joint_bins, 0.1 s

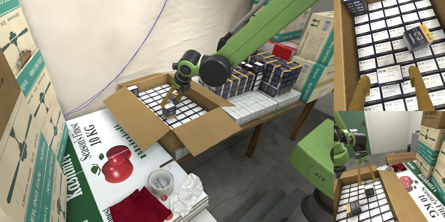R joints 62 31 143 -13 67 32, 348 -671 840, -1 -44 -90, -100 2 0, 74. Torso joints 186. Camera 823 -48 1359, -47 -65 -59, -81 58 1

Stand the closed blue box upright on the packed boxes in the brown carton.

126 119 121 127 128 130 229 128
